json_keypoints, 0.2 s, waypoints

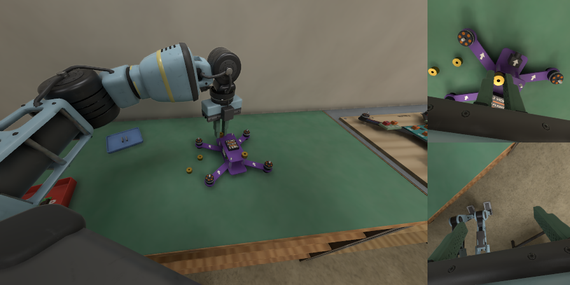R 366 -339 205, 0 0 -100, 0 -100 0, 110. L 580 127 77, 0 -1 -100, 71 -71 0, 16. Base. Head 19 44. Camera 216 27 389, 68 24 -69, 33 -95 0
{"right": {"points": [365.7, -339.0, 325.3, 365.7, -274.0, 205.3, 365.7, -404.0, 205.4]}, "left": {"points": [580.1, 127.6, 197.1, 592.4, 114.0, 77.1, 566.7, 139.8, 77.0]}, "base": [0.0, 0.0, 0.000], "head": [0.332, 0.761]}

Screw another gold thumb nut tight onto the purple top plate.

{"right": {"points": [365.5, -339.0, 325.4, 365.5, -274.0, 205.4, 365.6, -404.0, 205.4]}, "left": {"points": [579.9, 127.1, 197.1, 583.7, 110.9, 77.1, 574.5, 142.5, 77.0]}, "base": [-0.1, 0.1, 0.000]}
